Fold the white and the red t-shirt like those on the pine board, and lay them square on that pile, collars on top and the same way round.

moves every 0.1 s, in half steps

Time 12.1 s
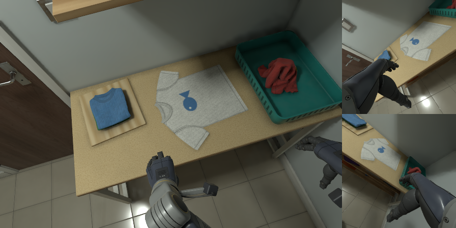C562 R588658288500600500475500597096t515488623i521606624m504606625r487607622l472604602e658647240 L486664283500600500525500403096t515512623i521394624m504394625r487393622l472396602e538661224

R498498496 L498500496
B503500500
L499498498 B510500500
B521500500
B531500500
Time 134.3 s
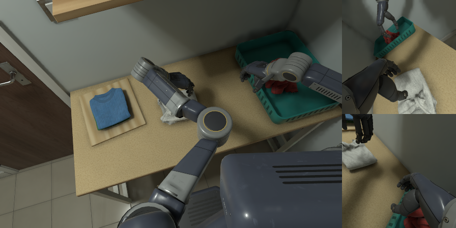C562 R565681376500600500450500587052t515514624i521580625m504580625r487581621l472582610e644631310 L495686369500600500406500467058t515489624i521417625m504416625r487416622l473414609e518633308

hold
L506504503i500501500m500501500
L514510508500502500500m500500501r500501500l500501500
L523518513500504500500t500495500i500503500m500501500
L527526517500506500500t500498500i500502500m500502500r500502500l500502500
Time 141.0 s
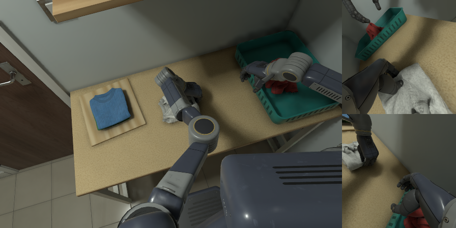C562 R565681376500600500450500587052t515514624i521580625m504580625r487581621l472582610e644631310 L508717378497600500402497481001t515458622i518441626m503443626r487448622l472448609e512649309

L494474497t503481492i502516494m501508497e500484504
L493464495i499516494r501502499e504476503
L493456495t501482493i498515495
L490456494t501483493
L488456495
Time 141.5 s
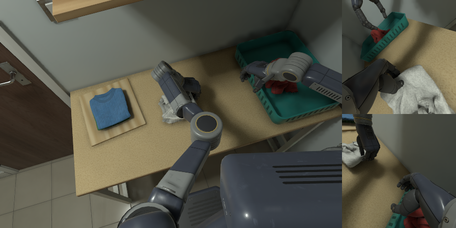C562 R565681376500600500450500587052t515514624i521580625m504580625r487581621l472582610e644631310 L506706378497600500402497481002t516459623i520442626m503443626r488450622l472448609e514644310

L487456493500498500500l500501500
L485456494
L483458493499496498500
L478458494t501483493
L476460493500496500500e494474506
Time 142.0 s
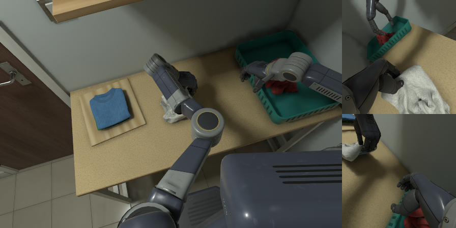C562 R565681376500600500450500587052t515514624i521580625m504580625r487581621l472582610e644631310 L501695377497600499402497478002t516459623i520442626m503443626r488450622l472448609e514639310

L475462491502496499500
L475460491501496497500
L473460492499496498500
L470462491499496498500
L470462491502496499500
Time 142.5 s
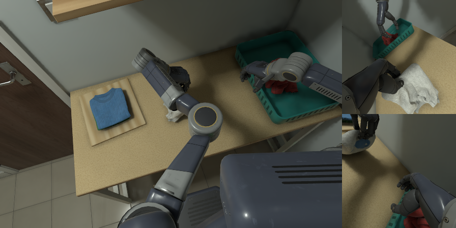C562 R565681376500600500450500587052t515514624i521580625m504580625r487581621l472582610e644631310 L494684375499600500403499474002t516459623i520442626m503443626r488450622l472448609e512633311

L470462491502496499500
L472462490
L472462490499494498500
L475462491499490498500
L473462492500486500500e492474502
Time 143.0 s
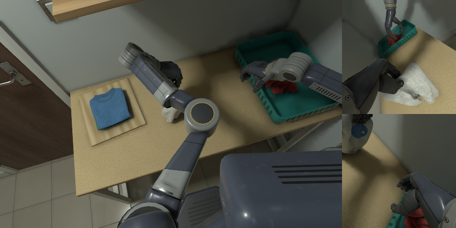C562 R565681376500600500450500587052t515514624i521580625m504580625r487581621l472582610e644631310 L487674373500600500405500468002t516459623i520442626m503443626r488450622l472448609e510628312

L474462489500484500500
L474462489500484500500
L474464489500484500500
L474464489500484500500
L473462488500484500500
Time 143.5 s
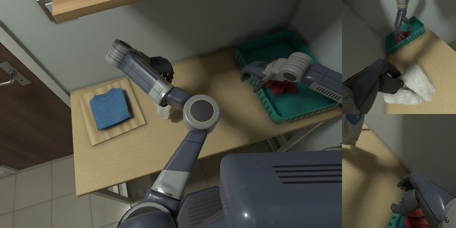C562 R565681376500600500450500587052t515514624i521580625m504580625r487581621l472582610e644631310 L480664371500600500412500453002t516459623i520442626m503443626r488450622l472448609e509622312

L474464489500484500500
L476468490500486500500
L479472491500490500500
L485480492500492500500e496484497
L490488494500494500500
